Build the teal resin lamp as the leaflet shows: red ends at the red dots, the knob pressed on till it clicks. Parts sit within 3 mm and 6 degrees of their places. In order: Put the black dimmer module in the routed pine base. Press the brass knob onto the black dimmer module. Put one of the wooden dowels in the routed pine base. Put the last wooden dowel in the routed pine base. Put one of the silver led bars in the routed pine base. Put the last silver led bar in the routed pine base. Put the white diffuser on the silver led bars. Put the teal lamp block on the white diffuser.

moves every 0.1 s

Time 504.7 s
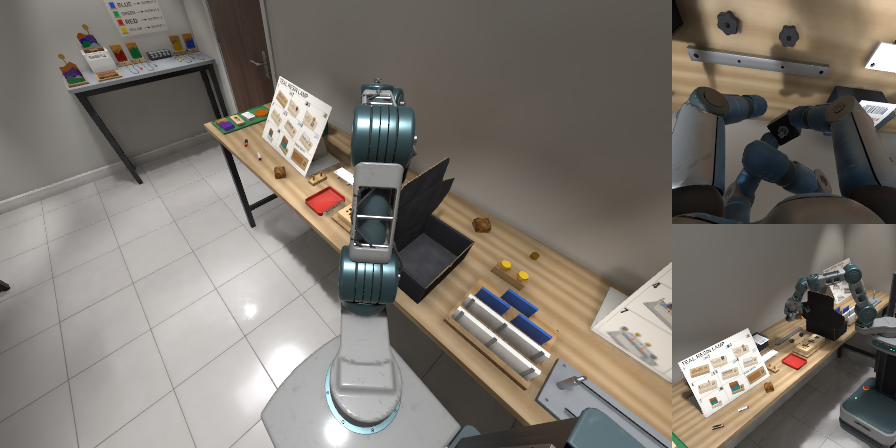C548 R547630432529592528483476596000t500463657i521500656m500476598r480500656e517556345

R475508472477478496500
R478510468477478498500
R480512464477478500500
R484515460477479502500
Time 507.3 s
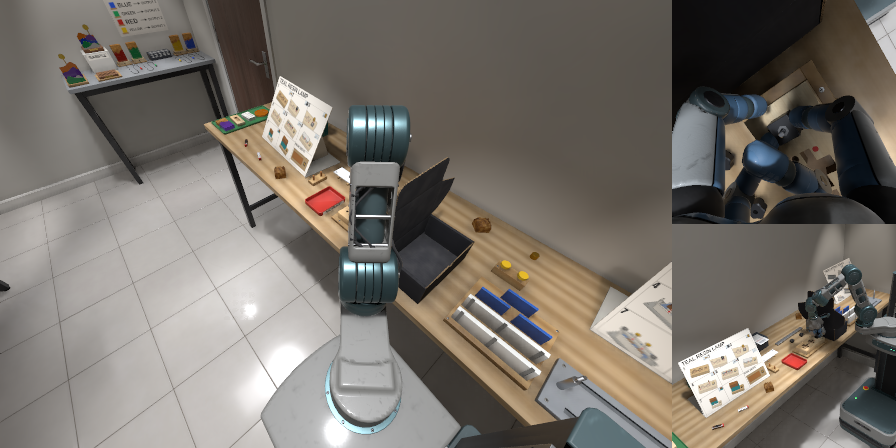C548 R536662390521596482426528561000t500463657i521500656m500476598r480500656e515556346

hold
Ri505500499
Rt500499500i505500499r495500499
Ri507500501r493500501
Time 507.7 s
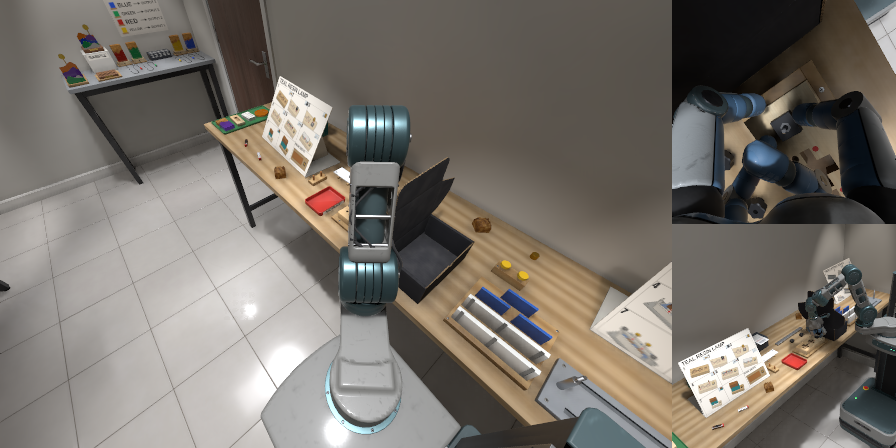C548 R536662390521596482426528561000t500462658i525500655m500476598r475500655e515556346

Ri509500502r491500502
Ri511500503r489500503
Rr491500502
hold
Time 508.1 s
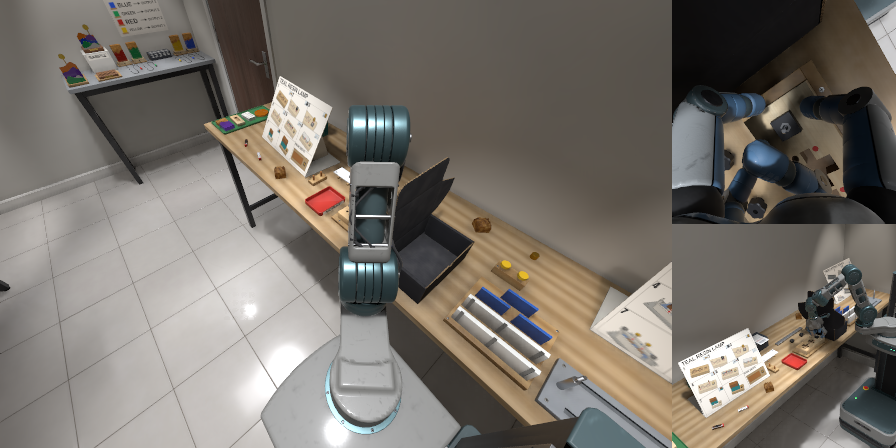C548 R536662390521596482426528561000t500461658i535500657m500476598r465500657e515556346

hold
hold
R500492500
R500482501
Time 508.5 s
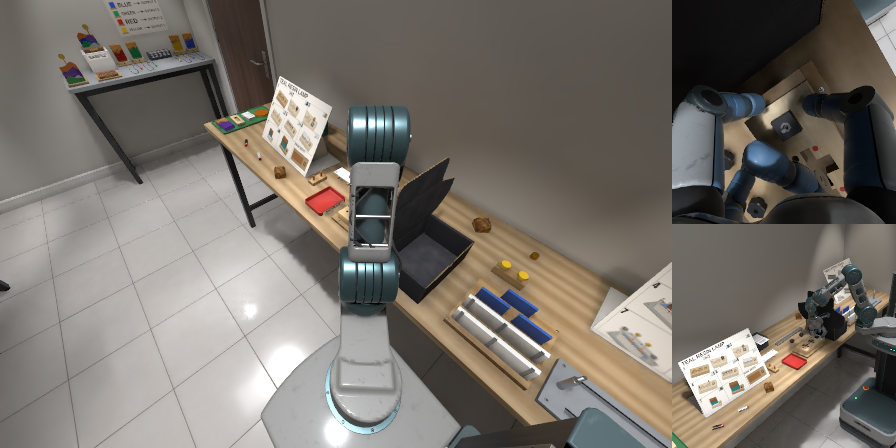C548 R536661390521596482426528561000t500461658i538500657m500476598r461500657e515556345

R499472504502501499500
R499466510503501499500
R501461522505501498500
R506460535509502496500
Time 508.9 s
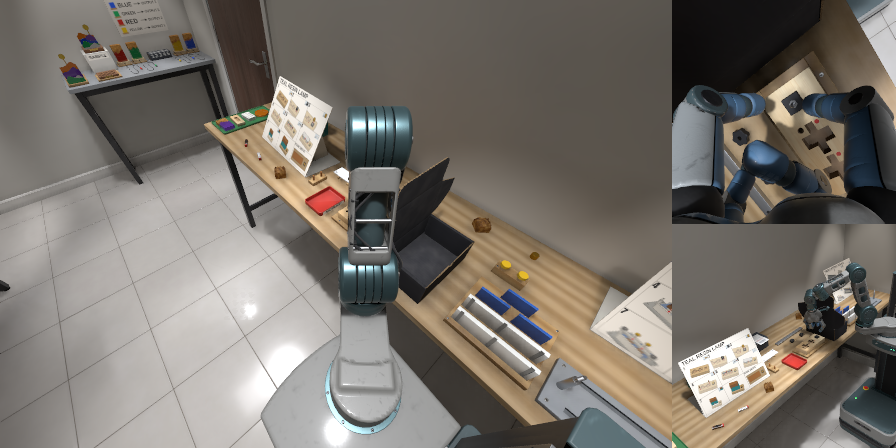C548 R536647395522597486427526563000t500461658i538500658m500476598r461500657e514554341

R512466545513504495500
R518473549516504495500
R525479551518505494500
R531483550519505494500
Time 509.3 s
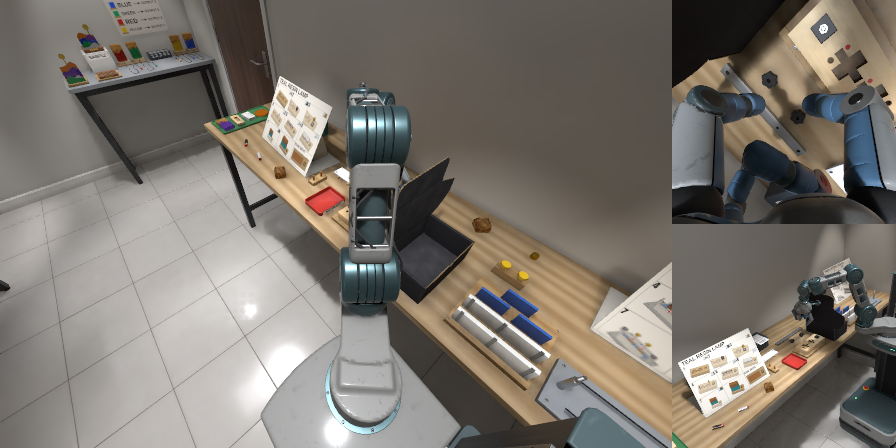C548 R542635413527596503431517571000t500461658i538500658m500476598r461500657e515556345

R536487548519506496500
R541489545519506497500
R547490542519507499500
R551492537517507501500
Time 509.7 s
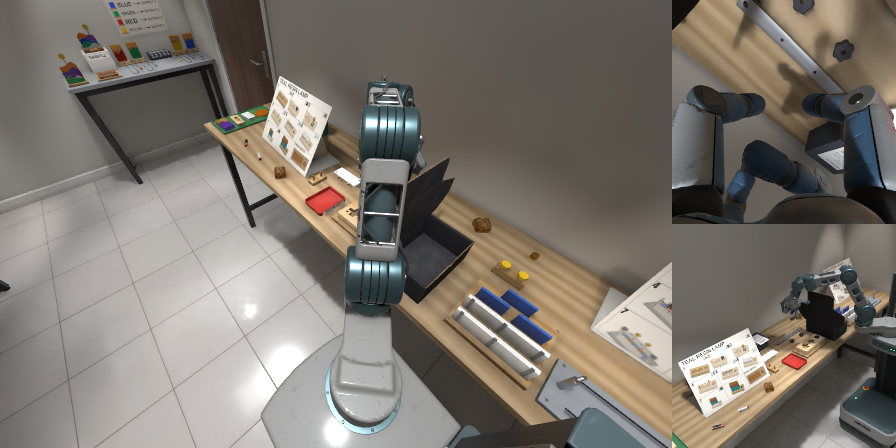C548 R560629436534590527440498580000t500461658i538500658m500476598r461500657e522559350

R557495527514508504500
R562499516510509507500
R564503501505509509500
R563507487500509511500
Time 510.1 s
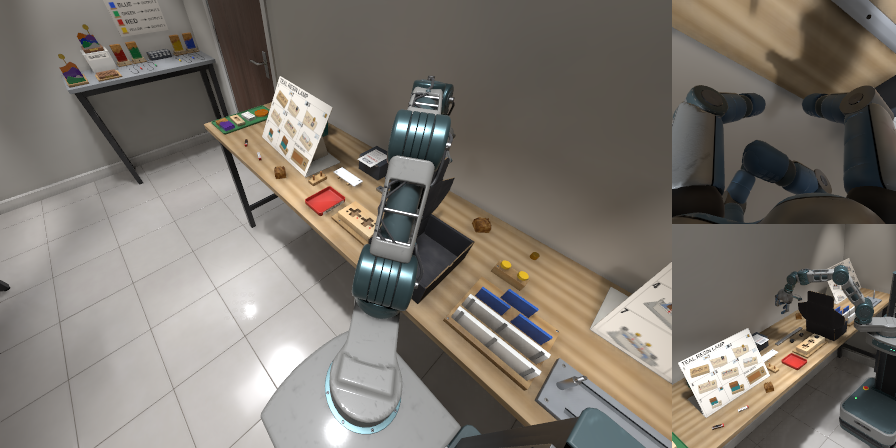C548 R585628443530589535452482586000t500461658i538500658m500476598r461500657e537564355

R560510474496508511500
R556513466494507511500
R551515461494506510500
R548516458494506509500
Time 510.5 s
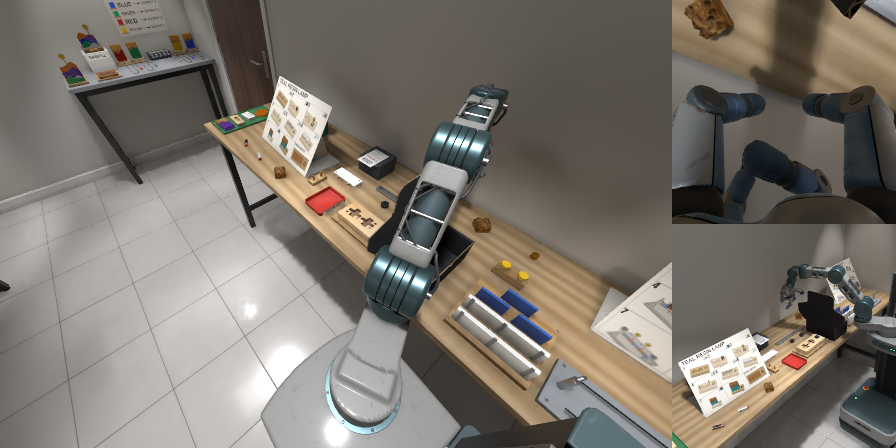C548 R608634430519595524465483592000t500461658i538500658m500476598r461500657e556569354

R545516456493505508500
R544517455493504507500
R543518454494503506500
R542519453494503506500
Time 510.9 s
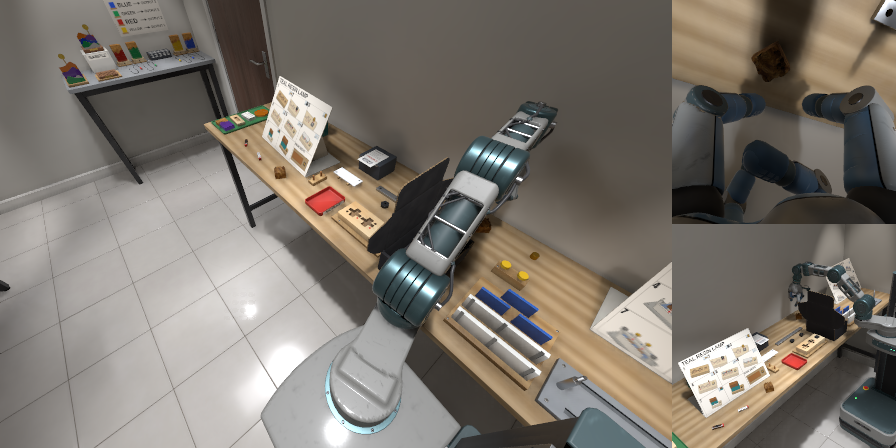C548 R628641410510599514473489596000t500461658i538500658m500476598r461500657e572574349

R540519453494503505500
R540520453494503504500
R539521453495503504500
R538521454496503504500
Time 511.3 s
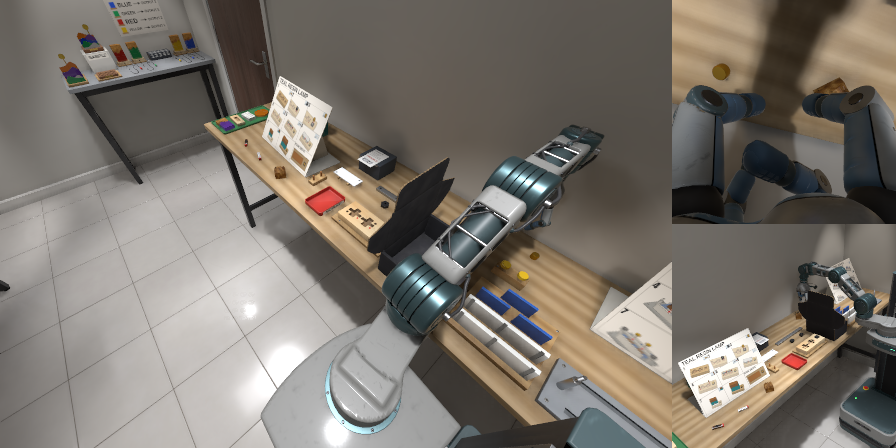C548 R645650390503600505477496597000t500461658i538500658m500476598r461500657e586582343

R534521459496502503500
R528520466497502501500
R519518476498501501500
R512515485
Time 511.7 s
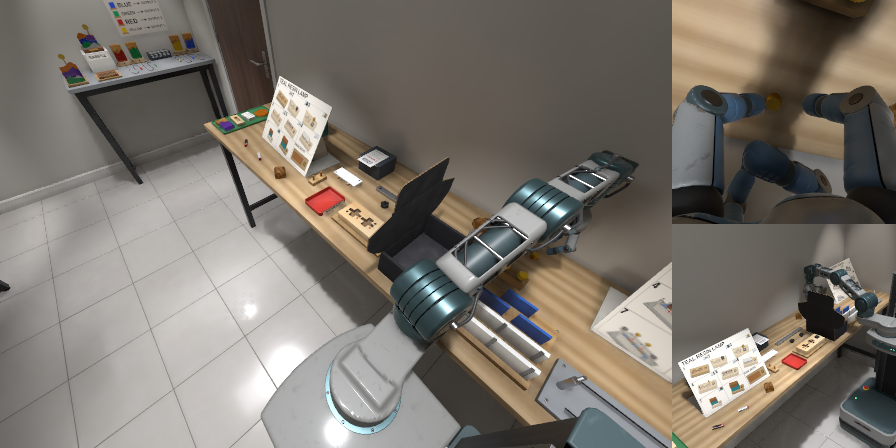C548 R657659375500600501480499598000t500461658i538500658m500476598r461500657e596590337

R506509494
hold
hold
hold
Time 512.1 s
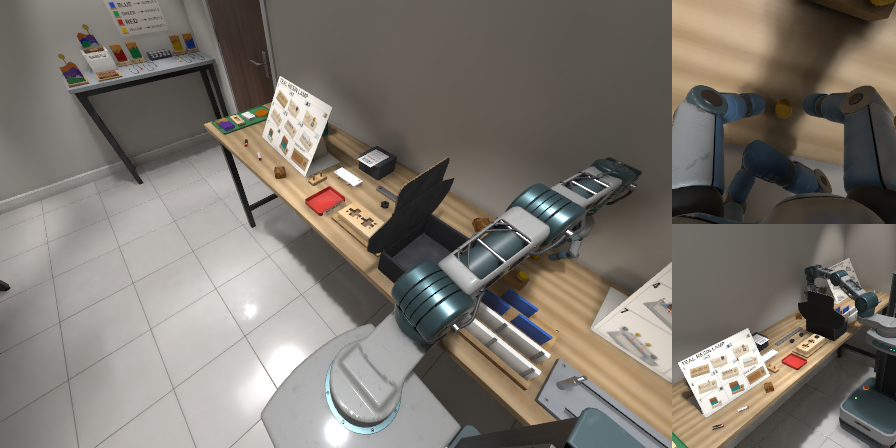C548 R659661373500600500480500598000t500461658i538500658m500476598r461500657e597591337

hold
R500506499t500512500i488500500m500542556r511500500
R500513499m500550559
R500517499t500505500i496500500r505500500
